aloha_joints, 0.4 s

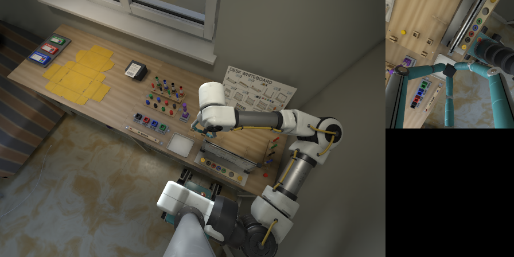R joints 105 14 -71 127 113 -100 -61, 334 83 360, 0 0 -100, -100 3 0, 19, tips 0 -15 200, 15 8 200, -15 8 200. Torso joints 342. Base. Camera 65 18 1096, 33 16 -93, 42 -91 0
[1.830, 0.252, -1.231, 2.220, 1.977, -1.747, -1.071, 0.11, 0.000, -0.015, 0.200, 0.015, 0.008, 0.200, -0.015, 0.008, 0.200, 0.342, 0.000, 0.000, 0.000]

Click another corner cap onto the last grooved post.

[1.827, 0.269, -1.225, 2.232, 1.981, -1.746, -1.075, 0.03, 0.000, -0.011, 0.199, 0.002, 0.003, 0.197, -0.003, 0.003, 0.196, 0.342, 0.000, -0.002, 0.000]
